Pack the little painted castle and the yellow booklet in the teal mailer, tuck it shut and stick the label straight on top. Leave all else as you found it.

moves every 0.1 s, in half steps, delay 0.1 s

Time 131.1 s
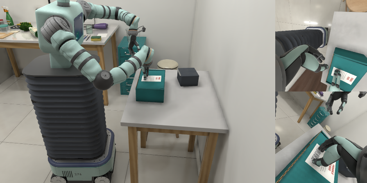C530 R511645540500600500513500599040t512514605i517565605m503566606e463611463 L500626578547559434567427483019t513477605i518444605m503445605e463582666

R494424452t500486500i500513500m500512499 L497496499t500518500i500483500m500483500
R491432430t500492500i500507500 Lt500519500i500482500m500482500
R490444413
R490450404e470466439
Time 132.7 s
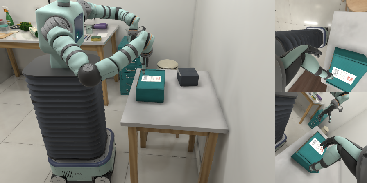C530 R509621508500600500513500599070t512498605i518581605m503581605e454595440 L500626578547559434567427483069t513502605i518420606m503420606e463582666

hold
hold
hold
hold
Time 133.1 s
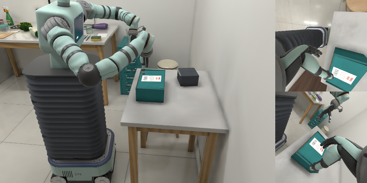C530 R509621508500600500513500599070t512498605i518581605m503581605e454595440 L500626578547559434567427483069t513502605i518420606m503420606e463582666

done
